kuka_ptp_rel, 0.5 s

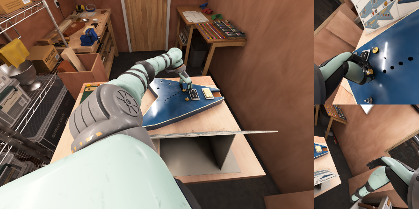R joints 147 42 -86 88 -103 109 -137, 341 38 573, 0 0 -100, 100 0 0, 81, tips 13 -10 103, 18 89 104, 3 90 105. L joints 40 58 -30 35 137 -98 -67, 470 509 55, 0 -1 -100, -39 92 -1, 13, tips 13 -26 104, 21 -51 105, 5 -52 105. Torso joints 434. Base. Head 60 49. Camera 33 72 604, 32 57 -75, 87 -50 0

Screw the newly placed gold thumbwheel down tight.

R: PTP_REL {A1 -0.04, A2 -0.09, A3 0.01, A4 0.04, A5 -0.02, A6 -0.05, A7 0.12}
L: PTP_REL {A1 -13.16, A2 10.15, A3 -1.16, A4 25.33, A5 -8.86, A6 31.24, A7 22.31}
L: GRIP(16.9)
L: SET_thumb({thumb_x -2.0, thumb_y 20.2, thumb_z 6.6})
L: SET_index({index_x 2.4, index_y -12.5, index_z 3.3})
L: SET_middle({middle_x 0.4, middle_y -10.0, middle_z 3.7})
SET_base({forward 0.1, left -0.1, turn_left -0.04})
